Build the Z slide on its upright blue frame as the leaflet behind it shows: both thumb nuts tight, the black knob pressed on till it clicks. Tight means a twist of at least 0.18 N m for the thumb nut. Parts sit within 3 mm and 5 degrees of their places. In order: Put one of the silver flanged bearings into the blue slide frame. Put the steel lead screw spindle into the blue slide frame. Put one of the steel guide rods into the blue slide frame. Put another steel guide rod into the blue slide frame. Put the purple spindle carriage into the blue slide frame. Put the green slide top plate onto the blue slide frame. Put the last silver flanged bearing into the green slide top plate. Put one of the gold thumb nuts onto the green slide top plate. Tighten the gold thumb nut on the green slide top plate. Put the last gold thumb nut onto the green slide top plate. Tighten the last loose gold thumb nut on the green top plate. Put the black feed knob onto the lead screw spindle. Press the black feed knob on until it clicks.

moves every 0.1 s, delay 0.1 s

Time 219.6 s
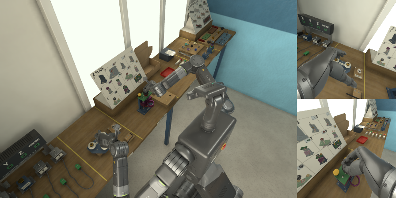C549 R488735478442579520533500594000t516539623i524552626m505554626r490541561l479540555e572688487 L436736390504564577600500495096t515512623i521394624m504394625r487393622l472396602e469751288

R530485533501491504500i500519500m501518500
R538494543501488505500m501509499l500500502
R540497546500487505500i499504499r500500501
R539499547500487505500e579519505
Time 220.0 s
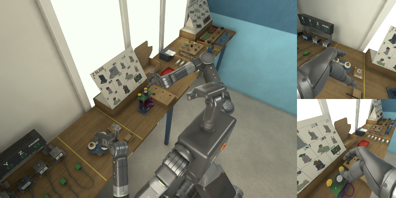C549 R497729489437576514523501597040t516519624i525573626m505575626r490540565l479538558e591690493 L436736390504564577600500495096t515512623i521394624m504394625r487393622l472396602e468751288

R538500546501488505500l500501501
R538499546501488505500m501500500
R539499546501488505500t500501501m501499500
R539499546500488505500
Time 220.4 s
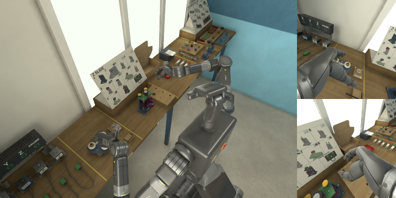C549 R512729507431572503505501600042t515518624i524575626m506575626r490540566l478539559e621699494 L436736390504564577600500495096t515512623i521394624m504394625r487393622l472396602e469751288

R537499545500488504500
R531498538501490504500
R523498530501492503500
R513499516501496502500
